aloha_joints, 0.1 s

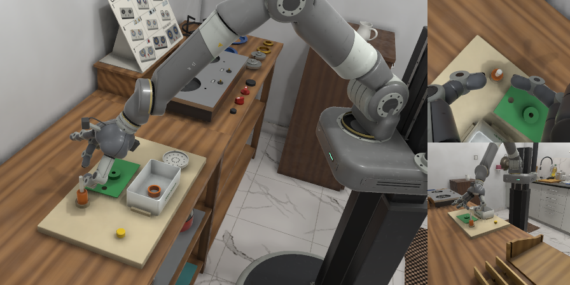R joints -10 46 -9 97 79 11 -2, 796 63 137, 58 11 -81, 26 -96 6, 36, tips 0 -31 158, 30 122 159, 0 28 160, -30 122 159. Torso joints 821. Camera 588 956 893, -11 -81 -57, -99 5 12
[-0.174, 0.806, -0.155, 1.685, 1.382, 0.185, -0.033, 0.23, 0.000, -0.031, 0.158, 0.030, 0.122, 0.159, 0.000, 0.028, 0.160, -0.030, 0.122, 0.159, 0.821]

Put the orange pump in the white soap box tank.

[-0.152, 0.840, -0.122, 1.659, 1.428, 0.157, -0.069, 0.17, 0.000, -0.026, 0.158, 0.030, 0.124, 0.157, 0.000, 0.024, 0.160, -0.030, 0.124, 0.157, 0.821]
